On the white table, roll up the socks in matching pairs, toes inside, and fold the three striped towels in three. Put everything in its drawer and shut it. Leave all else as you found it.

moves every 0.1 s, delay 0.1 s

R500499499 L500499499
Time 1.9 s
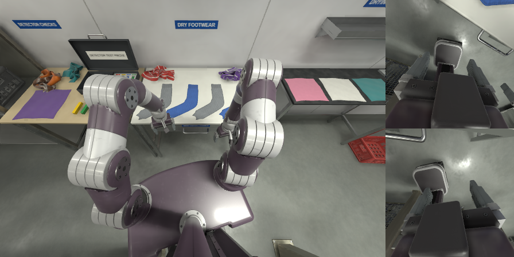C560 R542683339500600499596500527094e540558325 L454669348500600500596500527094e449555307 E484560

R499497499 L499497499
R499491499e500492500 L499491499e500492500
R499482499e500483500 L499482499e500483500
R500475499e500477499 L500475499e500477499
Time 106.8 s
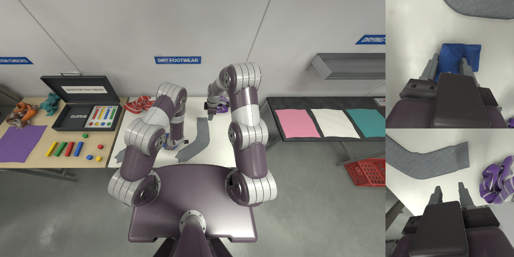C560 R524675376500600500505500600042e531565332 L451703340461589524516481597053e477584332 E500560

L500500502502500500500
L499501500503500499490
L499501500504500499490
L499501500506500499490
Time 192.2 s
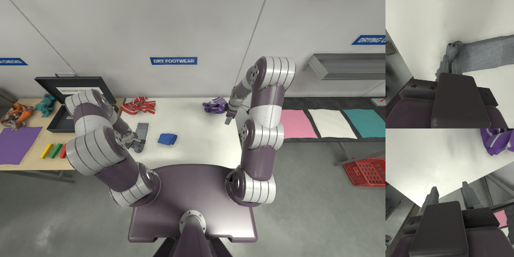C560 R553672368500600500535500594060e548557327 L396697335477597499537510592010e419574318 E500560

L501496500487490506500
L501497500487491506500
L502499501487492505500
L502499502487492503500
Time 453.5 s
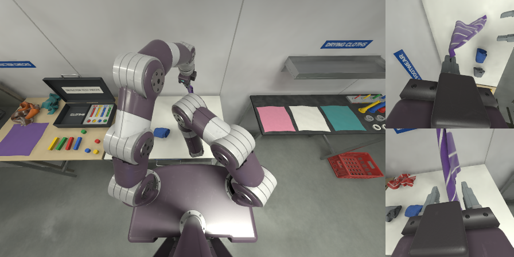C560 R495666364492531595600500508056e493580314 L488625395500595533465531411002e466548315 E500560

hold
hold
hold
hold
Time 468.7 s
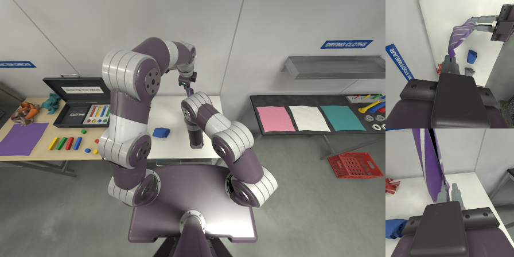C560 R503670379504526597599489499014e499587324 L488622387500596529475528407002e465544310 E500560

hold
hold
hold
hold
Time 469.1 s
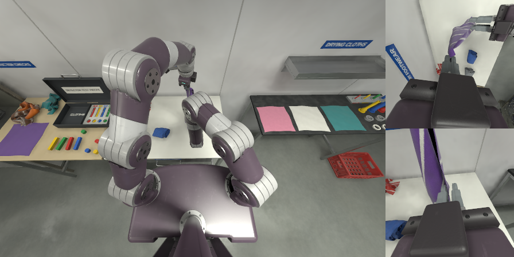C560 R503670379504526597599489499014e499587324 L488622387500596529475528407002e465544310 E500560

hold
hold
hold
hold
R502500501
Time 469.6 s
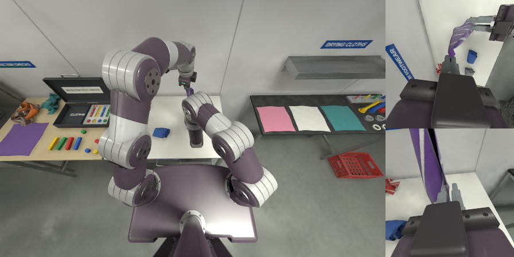C560 R503670379504526597599489499014e499587324 L488622387500596529475528407002e465544310 E500560

R502500503500500500495
R502500503
hold
hold
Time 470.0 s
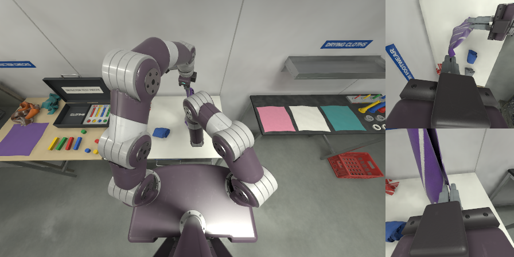C560 R504671381504526597599489499007e500587325 L488622387500596529475528407002e465544310 E500560

R500499498500500500493
hold
hold
hold
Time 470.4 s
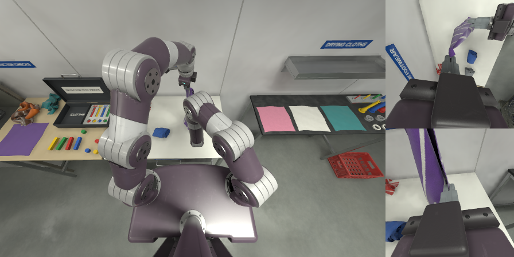C560 R504671381504526596599489499002e500587325 L488622387500596529475528407002e465544310 E500560

hold
R506495499500496494500
R511491499500492488500
R515489500500490486500e520490513 Le500500501
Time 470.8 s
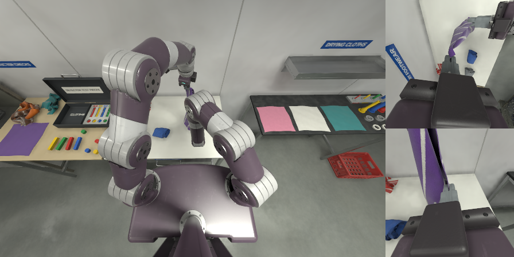C560 R506669380500526596598480505002e504585326 L488622387500596529475528407002e465544310 E500560

R515489500500490486500
R515489500500490485500
R514489499500490485500
R514490499500490486500
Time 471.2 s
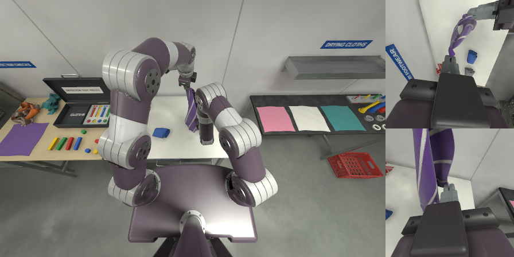C560 R512665381492528596590460519002e513581330 L488622387500596529475528407002e465544310 E500560

R513490499500491487500
R509493499500494492500
R503497500500498497500
hold
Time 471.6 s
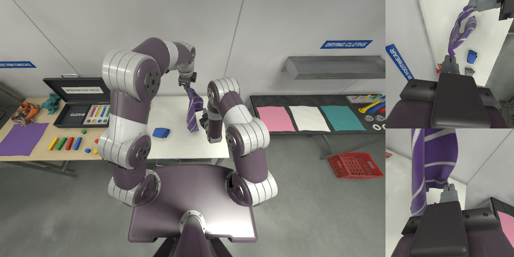C560 R515662381487529595582450527002e520577332 L488622387500596529475528407002e464544310 E500560

R499499499
hold
hold
hold
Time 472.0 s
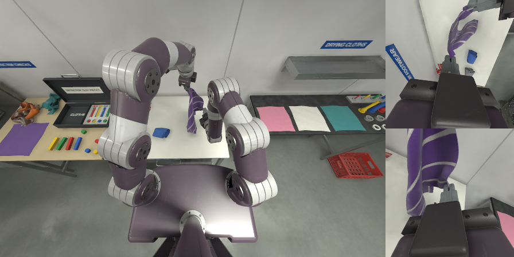C560 R515662381487529595582450527002e520577332 L488622387500596529475528407002e465544310 E500560

hold
hold
hold
hold
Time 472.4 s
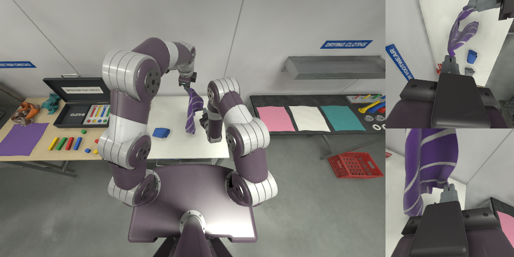C560 R515662381487529595582450527002e520577332 L488622387500596529475528407002e465544310 E500560

hold
hold
hold
hold
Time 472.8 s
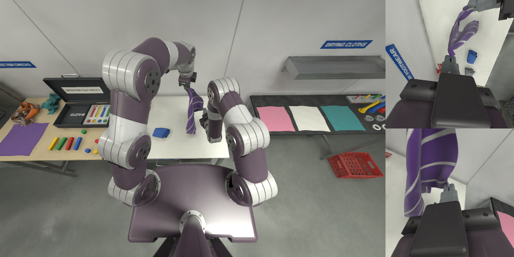C560 R515662381487529595582450527002e520577332 L488622387500596529475528407002e465544310 E500560

hold
hold
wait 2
Re498502506 Le500501500
R500500499
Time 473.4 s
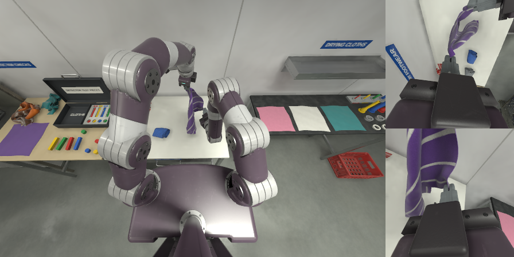C560 R515662381487529595582450527002e520577332 L488622387500596529475528407002e465544310 E500560

Re498502508 Le500502501
R503496500500499496500 L500499500
R509491502499497490500 L500500500501498499500
R514487503498495485500 L500500501501497499500
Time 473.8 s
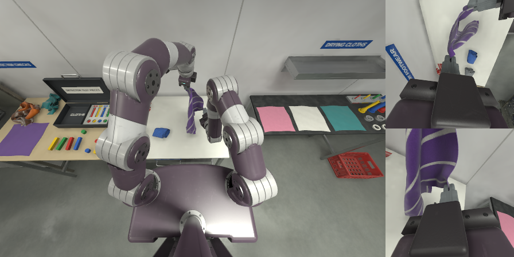C560 R516662381487531594580446528002e522575334 L488623387500596529476528407002e465545309 E500560

R515485503498495483500 L500500501501497499500
R515485504498495483500 L500500502500498499500
R514486505498495484500 L500500502500498499500
R513486505497495484500 L500500502501497499500
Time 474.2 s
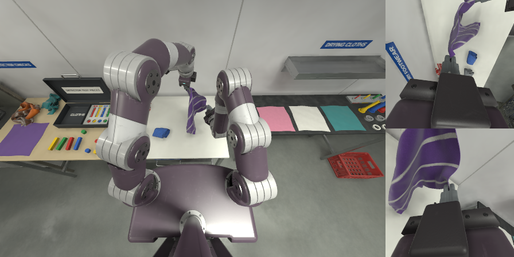C560 R522656383488536592562430535002e529565331 L488623389500596530480529407002e465545311 E500560

R512485505497495484500 L500500502501497499500
R512484504497495483500 L499500502501497499500
R512485504498495483500 L499499502
R511485505498495484500 L500500502501498499500
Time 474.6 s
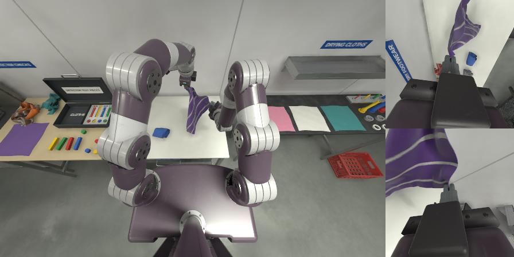C560 R528650385491543590541419543002e534556325 L488623390500595531484530406002e465546311 E500560

R510485505498496484500 L500500503501497499500
R509484506494496486500 L500500503501497499500
R508484506489497491500 L499500503501497499500
R508484506485497494500 L499500503501497499500
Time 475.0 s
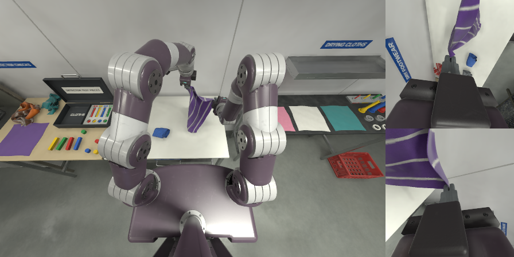C560 R532644388494550586520416550002e537548317 L488624392500595532488531406002e465547312 E500560

R508484506483497495500 L500500503501497499500
R508483506483497496500 L501500503501498499500
R507483506483497496500 L501500503501498499500
R511484506485499494500 L500500503501498499500
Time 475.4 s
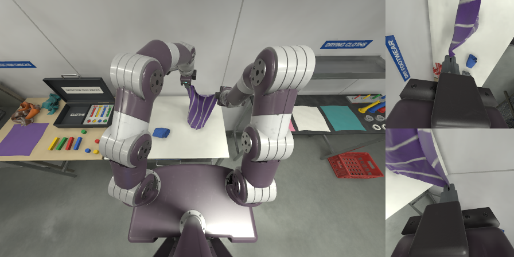C560 R535638391494569572513429569002e540541309 L488624394500595533492532406002e465548314 E500560

R511488504488500495500 L500500503500498499500
R501490503490498498500 L500500502500498500500
R499491503491497499500 L500499501501498500500
R501489504489497499500 L500499502501498499500
